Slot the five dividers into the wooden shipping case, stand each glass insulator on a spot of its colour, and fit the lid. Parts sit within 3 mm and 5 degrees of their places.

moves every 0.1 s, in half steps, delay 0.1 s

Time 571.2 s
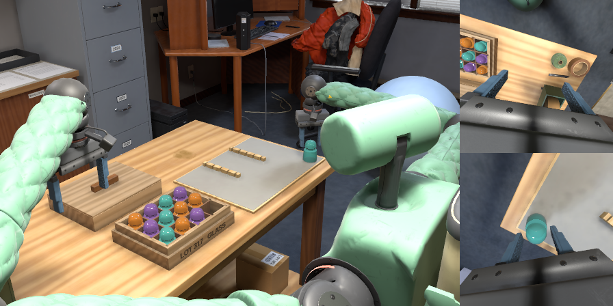C525 R576703685500600500401500489040e687666626 L422641493500600500440500420110e418617370

R501496498500500500490
R501496498500500500490
R501496498500500500490
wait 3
R499476497
R500452496
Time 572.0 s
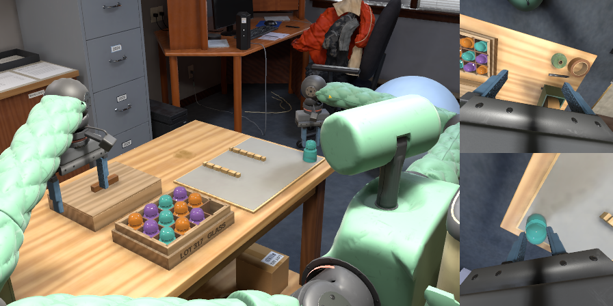C525 R576703685500600500401500489040e687666626 L422641493500600500440500420110e418617370

R498420495
R496400491
R481400476
R465418456
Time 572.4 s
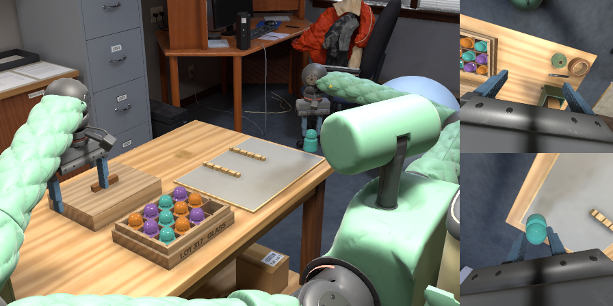C525 R576687684500600500401500489040e684663628 L422641493500600500440500420110e418617370

R445440434
R432462420
R423480411e458464523
R422492408e456462522
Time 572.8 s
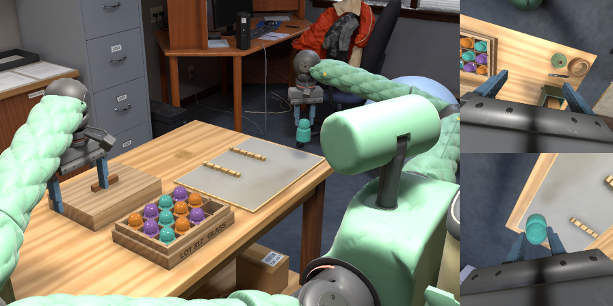C525 R564677670500600500401500489040e677657632 L422641493500600500440500420110e418616370

R424494409e454460523
R424496409
R420494407
R424498409
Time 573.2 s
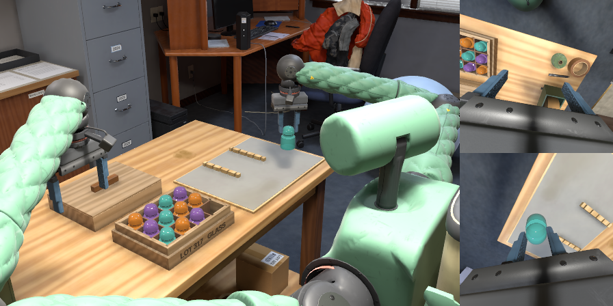C525 R550676655500600500401500489040e671652635 L422641493500600500440500420110e418617370

R421496406e429452526
R423496407e426450524
R420494407e417448524
R424496409e412450521
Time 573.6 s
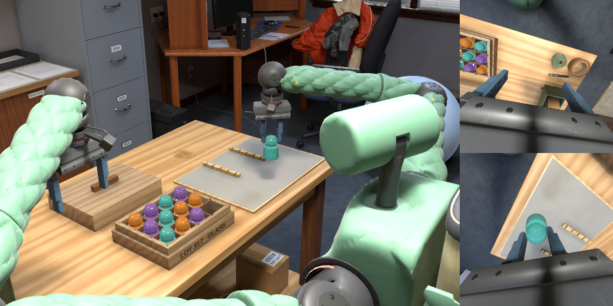C525 R532676634500600500401500489040e654641641 L422641493500600500440500420110e418617370

R422496408e405448520
R422496408e403448516
R423496411e398452513
R424496409e393454509
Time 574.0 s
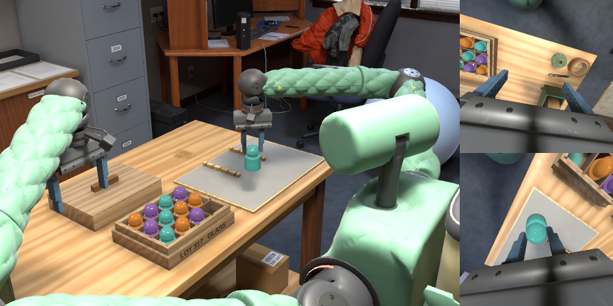C525 R518676618500600500401500489040e641633643 L422641493500600500440500420110e418616370

R424496409e389452504
R422496408e384456501
R422498408e379460497
R427504416e387464491
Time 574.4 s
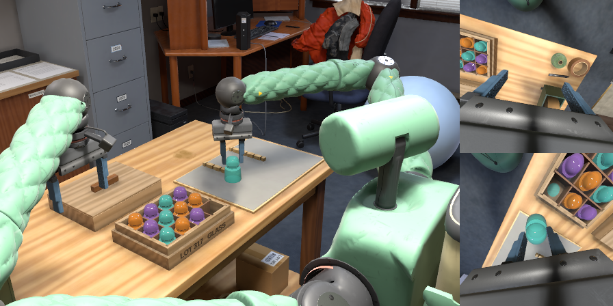C525 R500676597500600500401500489040e614621644 L422641493500600500440500420110e418616370

R438518428
R456532447
R475536471
R492528489
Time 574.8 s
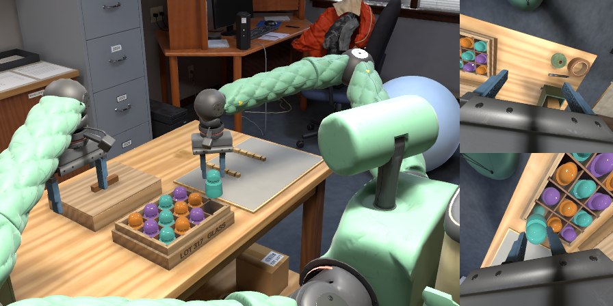C525 R489681585501600500401501489040e601618643 L422641492500600500440500420110e418616370

R501516498
hold
hold
hold
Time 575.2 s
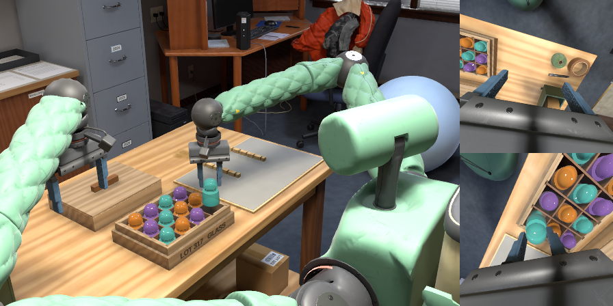C525 R487685583500600500401500489040e598619643 L422641492500600500440500420110e418616370

hold
hold
R504496502
R505498503
hold
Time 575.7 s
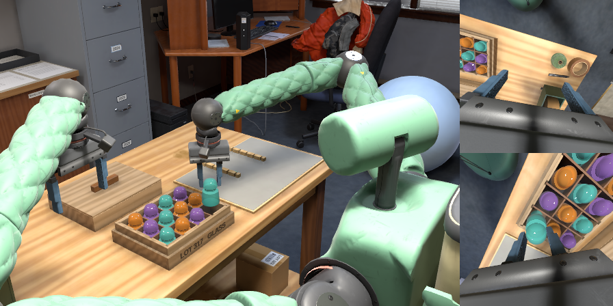C525 R487685584500600500401500489040e598619643 L422641492500600500440500420110e418616370

hold
hold
R503506499
R503518499
R503528499e487512502
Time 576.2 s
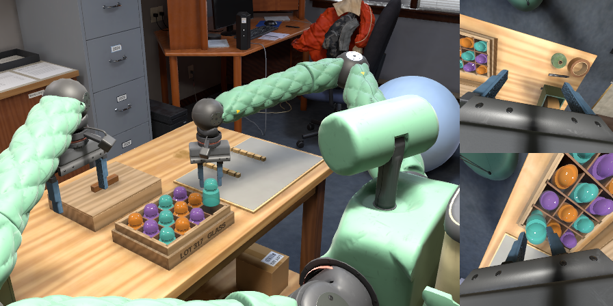C525 R488686584500600500401500489040e599620643 L422641492500600500440500420110e418616370

R502528501e487510502
R502536501
R503540499
R503546499
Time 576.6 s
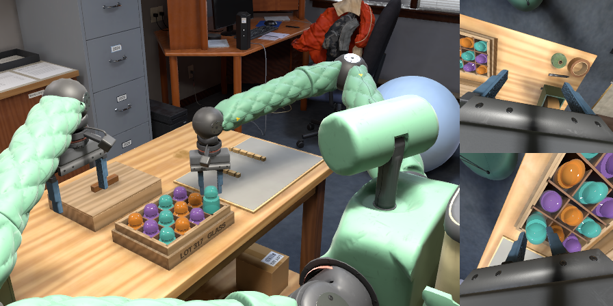C525 R488693584500600500401500489040e598622644 L422641492500600500440500420110e418616370

R503542499
R503530499
R503516499
R503506499
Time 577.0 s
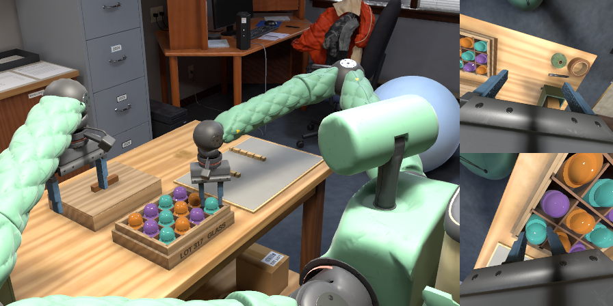C525 R488702584500600500401500489040e596627645 L422641493500600500440500420110e418616370

Re492496498
hold
hold
R503500499500500500516
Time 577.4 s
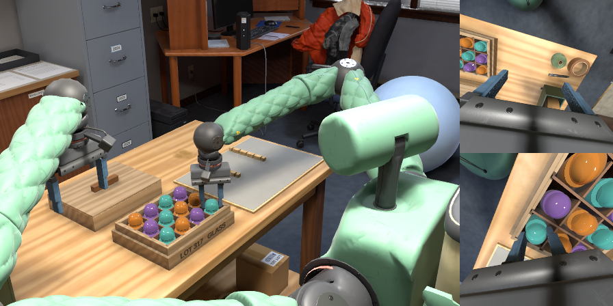C525 R488703584500600500401500489040e596626645 L422641492500600500440500420110e418616370

hold
hold
hold
R500494500
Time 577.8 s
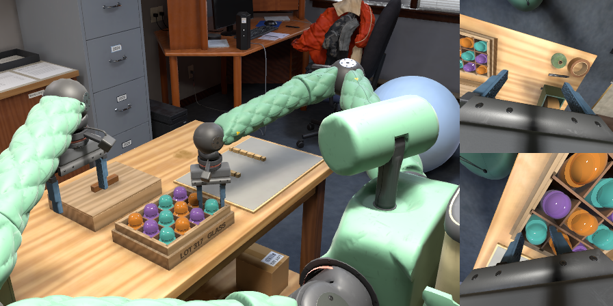C525 R488703584500600500401500489056e596626645 L422641492500600500440500420110e418616370

R500478500
R500460500
R488444505500504500500
R470440513500510500486
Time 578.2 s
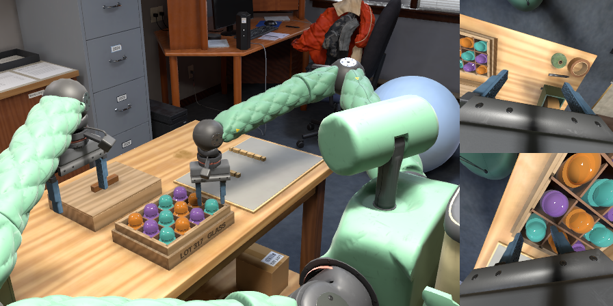C525 R487699584500600500401500489056e597624645 L422641493500600500440500420110e418616370

R443448526500516500500e456478488
R419462536500522500500e437484487
R404480544502526501500e424488484
R398490545502526501500e418496483
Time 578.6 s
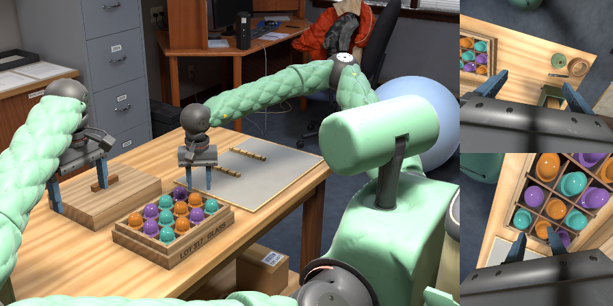C525 R477689589500600500400500499042e590620642 L422641492500600500440500420110e418616370

R401496545502526501500e416500482
R401498545499528502500e416502480
R400498546501528503500
R399498548502528501500
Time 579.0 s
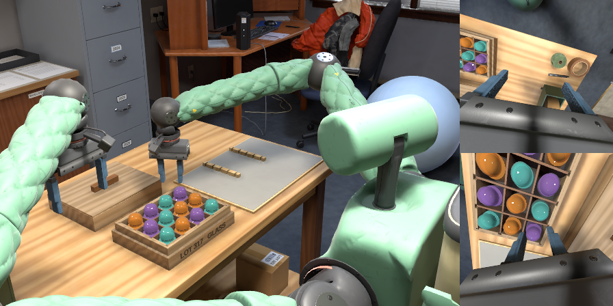C525 R456689598501600500402501518042e575618639 L422641492500600500440500420110e418616370

R399498548502526501500
R399498548501526503500
R400498546501528503500e406514463
R400498546502528501500
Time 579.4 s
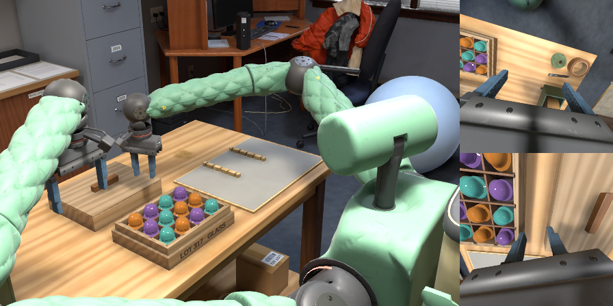C525 R435688608501600500407501536042e558620634 L422641492500600500440500420110e418616370

R400498546502528501500
R404500544501526503500
R417502540501522503500
R432502534502518501500
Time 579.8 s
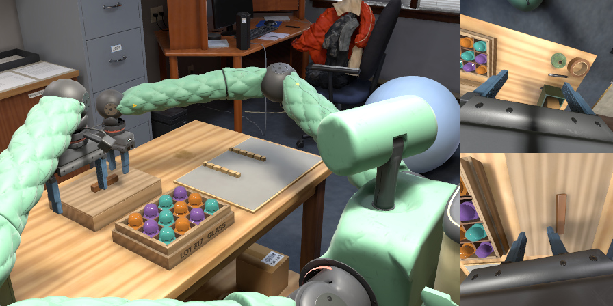C525 R411689618500600499417501555042e537624624 L422641492500600500440500420110e418616370

R453506525502514501500
R473506513502508501500
R490504506501504503500
hold
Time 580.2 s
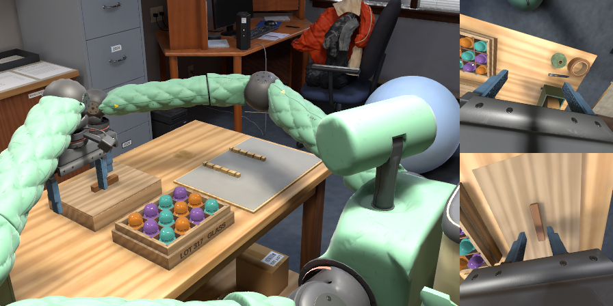C525 R403690622501600500422501562042e530626620 L422641492500600500440500420110e418616370

R504498502
hold
R502502501
R502516501e476516489
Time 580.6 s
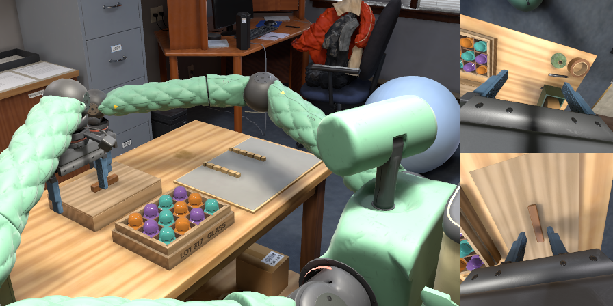C525 R402690622500600500422500563042e530627620 L422641492500600500440500420110e418616370

R504534502
R504548502
R504556502
R504546502
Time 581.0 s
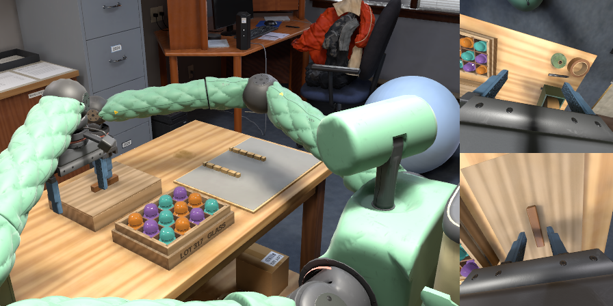C525 R402698622500600500422500563042e529630620 L422641492500600500440500420110e418616370

R504530500501500498460
R503514499502500501460
R503504499502500501460
R504498502500500500464
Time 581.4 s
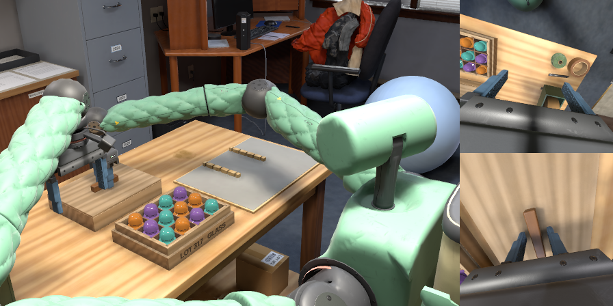C525 R402705622500600501422500562025e529632621 L422641492500600500440500420110e418616370

hold
hold
hold
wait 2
R503478499
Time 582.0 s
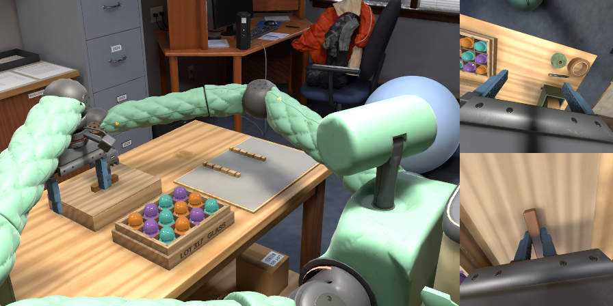C525 R402705622500600500422500562020e529633621 L422641492500600500440500420110e418616370

R503458499
R503424499
R505404498
R514396491e495464484
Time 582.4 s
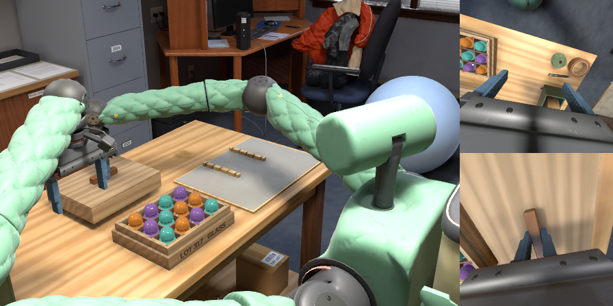C525 R402695622500600500422500562020e529630620 L422641492500600500440500420110e418616370

R527406480e507462490
R548426465e527464505
R568446450e543470516
R581470441e553476524
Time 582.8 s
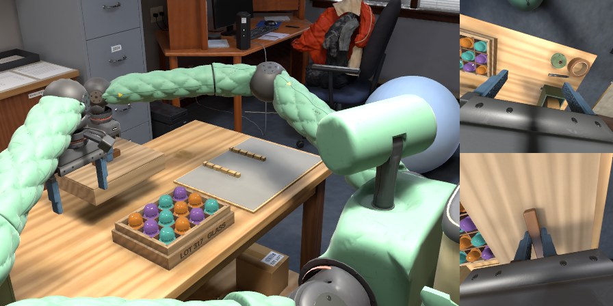C525 R409679617500600501422500563020e535619620 L422641492500600500440500420110e418616370

R588484434e555482525
R589494432e551486523
R590496430e549490522
R591498428e550490520
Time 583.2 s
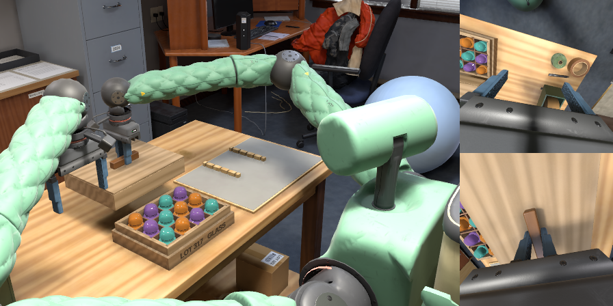C525 R428676602500600501422499563020e553612628 L422641492500600500440500420110e418616370

R589496432e545490517
R590496430e544490515
R589496432e541492513
R589502432e539496512
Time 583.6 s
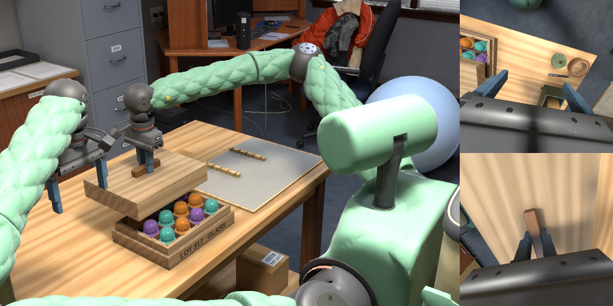C525 R443676589500600501422499563020e562608630 L422641492500600500440500420110e418616370

R585506434e533498511
R567520447e519506510
R548534462e506514510
R528536481e496518507
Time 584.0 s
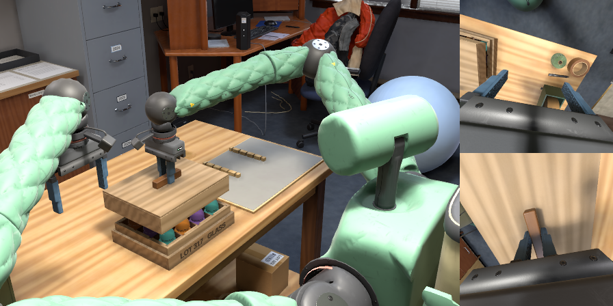C525 R459681576500600501422500563020e571607633 L422641492500600500440500420110e418616370

R513528493e490520506 L502498501
Re487514502
R504502497
hold
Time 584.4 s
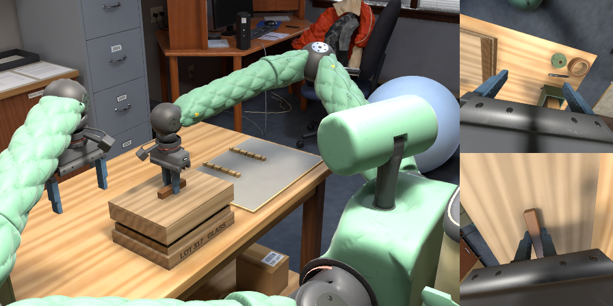C525 R461685576500600500422500562020e571609634 L422641492500600500440500420110e418616370

hold
R502496501
R502500501
R502506501
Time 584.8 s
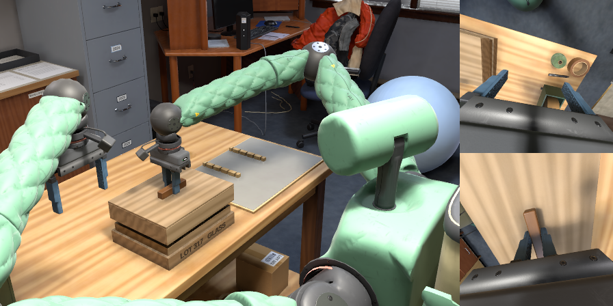C525 R461685576500600500422500562020e571609634 L422641492500600500440500420110e418616370

R502508501
R502506501
R504506500
R504508500
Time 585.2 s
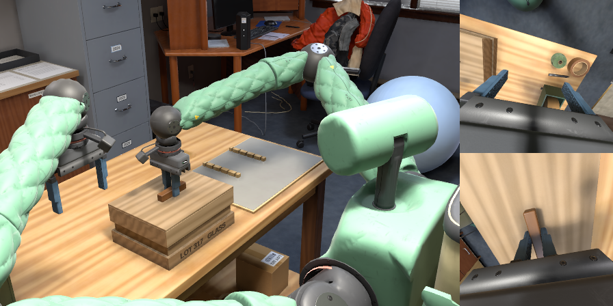C525 R461688576500600500422500562020e571610634 L422641492500600500440500420110e418616370

R503508499
R502508501
R502508501
R504508502
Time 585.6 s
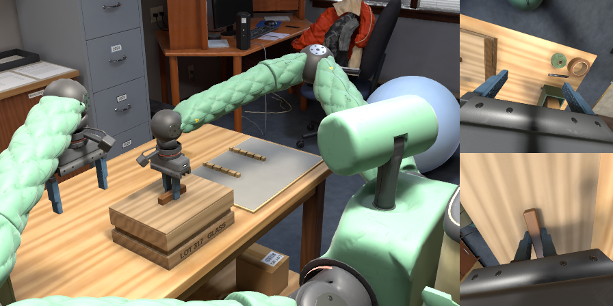C525 R460690576500600500422500562020e570611634 L422641492500600500440500420110e418616370

R504506500
R503506499
R503508499e488506498
R502508501e489506499
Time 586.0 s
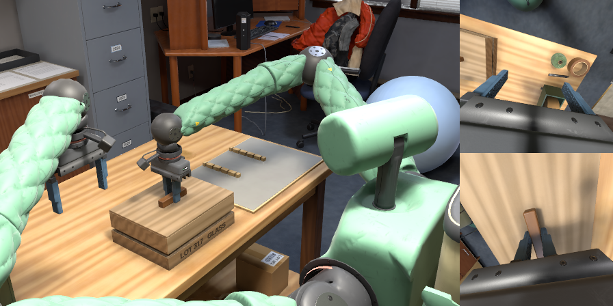C525 R461692576500600500422500562020e570612635 L422641492500600500440500420110e418616370

R502508501e488508501
R503506499
R504506500
R504506500
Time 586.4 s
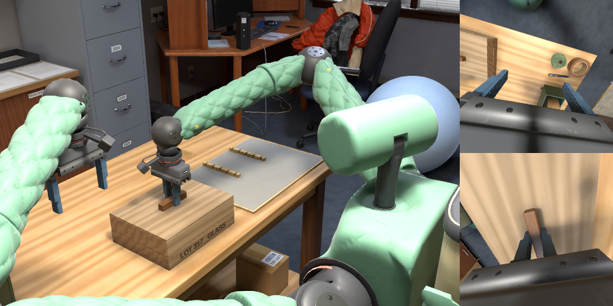C525 R461695576500600500422500562020e569613635 L422641492500600500440500420110e418616370

R503496499
hold
R502496501
hold
hold
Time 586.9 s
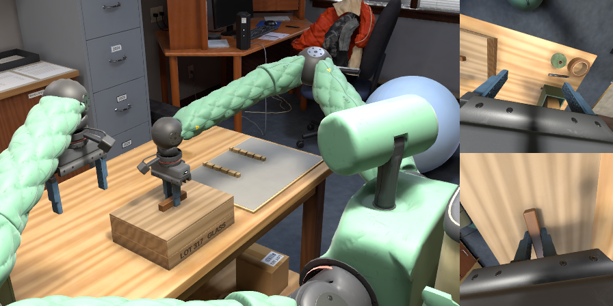C525 R460695576500600500422500562020e569613635 L422641492500600500440500420110e418616370

hold
R504498500500500500522
hold
hold
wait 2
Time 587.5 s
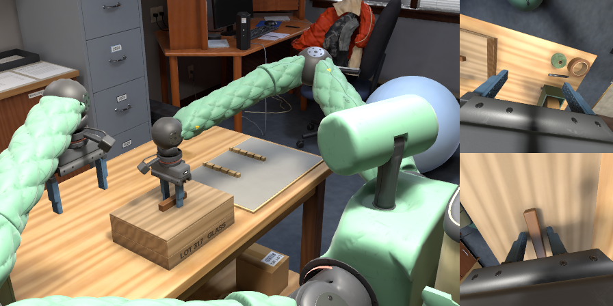C525 R461695576501600500422500562042e569613635 L422641492500600500440500420110e418616370

hold
R502494501
R502478501
R503456499
R503426499
R506404497e509466487
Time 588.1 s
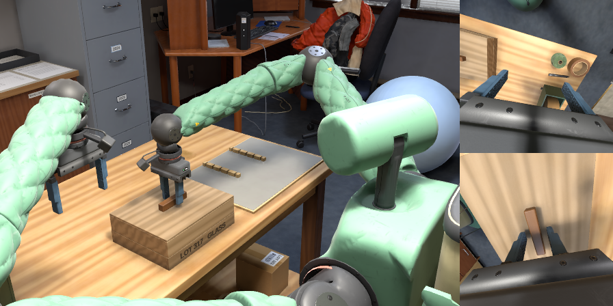C525 R461689576500600500422500562042e571610634 L422641492500600500440500420110e418616370

R516398486e515458485
R531408471
R543430462
R548452458
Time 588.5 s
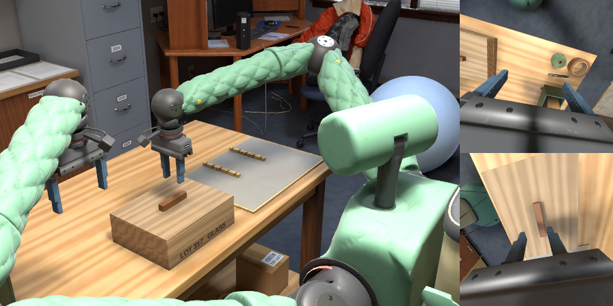C525 R464670572500600500422500562042e576602632 L422641492500600500440500420110e418616370

R540472467
R527480478
R516488488
hold
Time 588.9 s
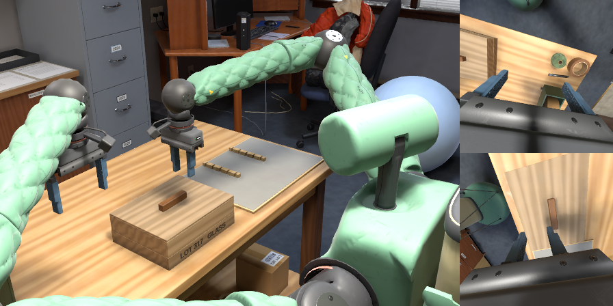C525 R471665566500600501422500562042e578600631 L422641492500600500440500420110e418616370

hold
hold
hold
hold
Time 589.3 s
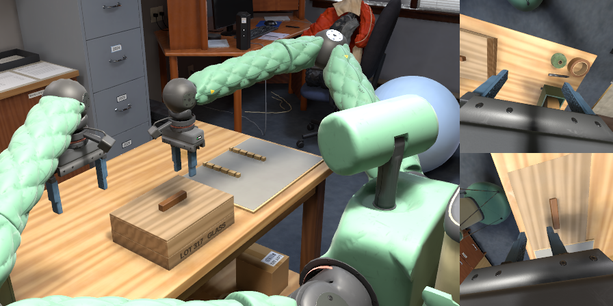C525 R471665565501600500422500562042e579599631 L422641492500600500440500420110e418616370

hold
hold
hold
hold
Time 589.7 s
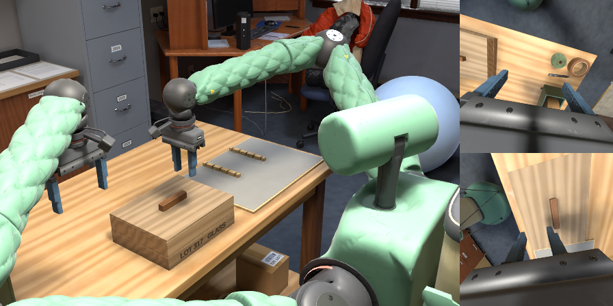C525 R471665565501600500422500562042e579600631 L422641492500600500440500420110e418616370

hold
hold
hold
hold
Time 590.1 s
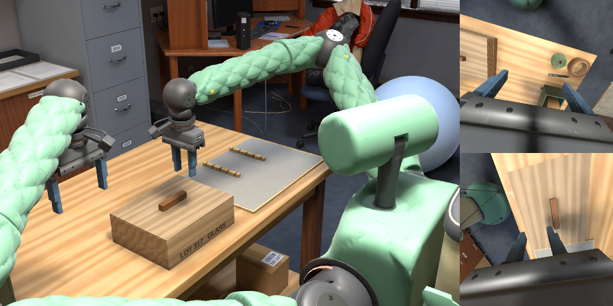C525 R471665565501600500422500562042e579600631 L422641492500600500440500420110e418616370

done
